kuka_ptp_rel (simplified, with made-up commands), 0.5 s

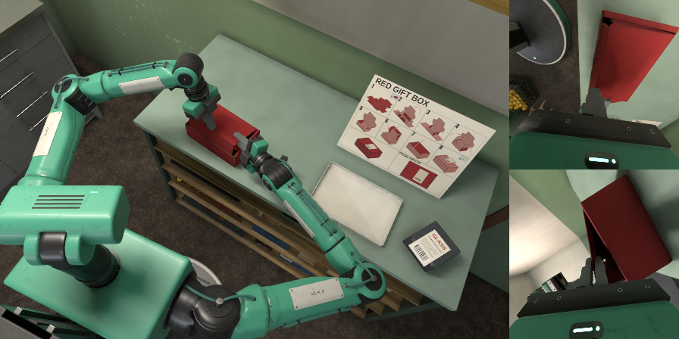R joints 67 53 -73 119 70 -16 -64, 593 -61 106, 47 86 -19, -38 0 -92, 6. L joints 90 25 -70 94 102 -95 -31, 569 19 156, -7 -30 -95, 98 -22 0, 0. Torso joints 458. Base. Camera 32 -320 1060, 44 15 -88, 41 -91 5

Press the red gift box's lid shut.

R: PTP_REL {A1 -0.04, A2 0.04, A3 0.04, A4 0.05, A5 -0.05, A6 0.01, A7 0.03}
R: GRIP(0.4)
L: PTP_REL {A1 -1.50, A2 -2.30, A3 -0.86, A4 -5.70, A5 -2.44, A6 0.70, A7 -4.20}
